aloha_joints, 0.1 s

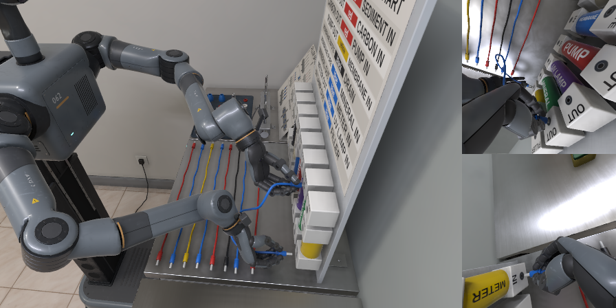R joints 49 54 -70 88 29 -57 -155, 726 -262 80, 88 25 -40, -16 -64 -75, 4, tips 16 39 122, 25 59 124, 6 61 125, -13 54 121. L joints 83 15 -73 65 55 -45 -124, 750 -184 273, 87 -49 -9, 18 14 97, 2, tips 13 -38 123, 24 -58 126, 6 -57 125, -13 -50 119. Torso joints 769. Base. Camera 666 -665 791, -10 74 -67, 99 11 -3
[1.444, 0.260, -1.279, 1.142, 0.955, -0.779, -2.173, 0.03, 0.013, -0.038, 0.123, 0.024, -0.058, 0.126, 0.006, -0.057, 0.125, -0.013, -0.050, 0.119, 0.854, 0.949, -1.226, 1.544, 0.499, -0.988, -2.698, 0.04, 0.016, 0.039, 0.122, 0.025, 0.059, 0.124, 0.006, 0.061, 0.125, -0.013, 0.054, 0.121, 0.769, 0.000, 0.000, 0.000]

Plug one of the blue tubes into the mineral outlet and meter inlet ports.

[1.445, 0.256, -1.279, 1.132, 0.957, -0.774, -2.177, 0.00, 0.021, -0.070, 0.108, 0.022, -0.034, 0.116, 0.006, -0.045, 0.120, -0.013, -0.050, 0.119, 0.847, 0.956, -1.215, 1.550, 0.517, -0.973, -2.693, 0.00, 0.019, 0.056, 0.115, 0.024, 0.047, 0.120, 0.006, 0.054, 0.122, -0.013, 0.054, 0.121, 0.769, 0.000, 0.000, 0.000]
